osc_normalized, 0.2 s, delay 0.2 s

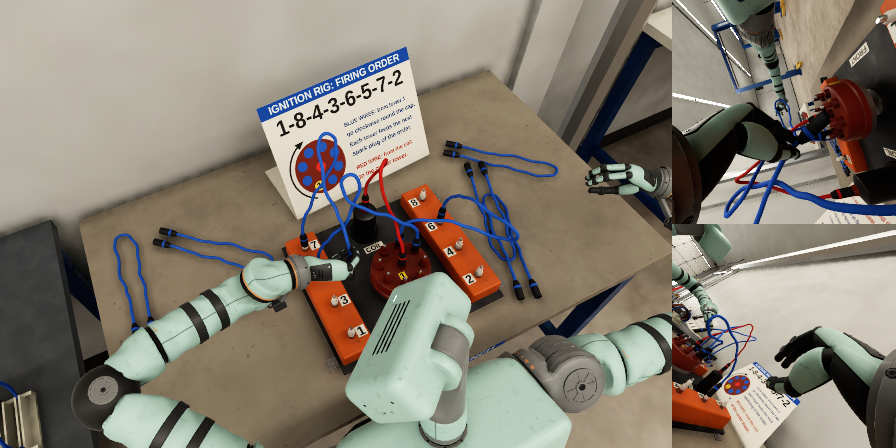R 358 -550 235, 51 71 -48, 24 42 87, 22, tips 12 22 104, 20 57 105, 5 57 105. L 455 -36 208, 53 -71 -47, 70 68 -23, 1, tips 13 -29 106, 21 -43 106, 5 -42 107. Base. Camera 4 189 1052, 52 -23 -83, -44 -90 -3

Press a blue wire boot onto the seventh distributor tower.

[0.000, 0.000, 0.000, 0.000, 0.000, 0.000, 0.45, 0.000, 0.000, 0.000, 0.000, 0.000, 0.000, 0.000, 0.000, 0.000, -0.068, -0.239, 0.071, -0.036, -0.194, 0.012, 1.00, 0.002, -0.020, -0.016, -0.003, 0.008, -0.005, -0.003, 0.007, -0.007, 0.000, 0.000, 0.000]
